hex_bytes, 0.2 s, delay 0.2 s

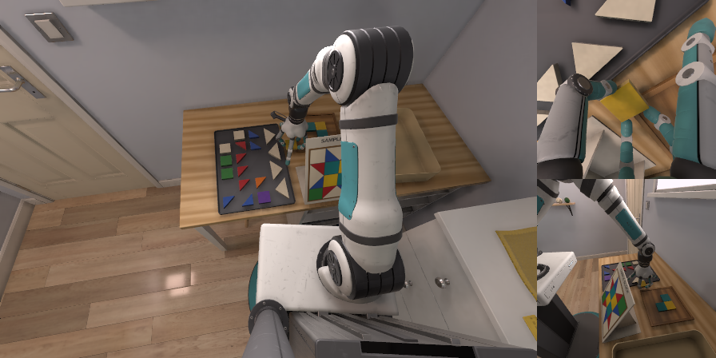R 105 765 571, -1 100 -1, 100 1 9, 53, tips 0 -34 147, 105 -34 136, 20 28 147, -20 28 147, -104 -34 136. Base. Camera 818, 0 89 46, 100 0 0

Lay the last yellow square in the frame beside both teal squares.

9149D683180A804813AED800800800800800800800800800800800800800800800800800800
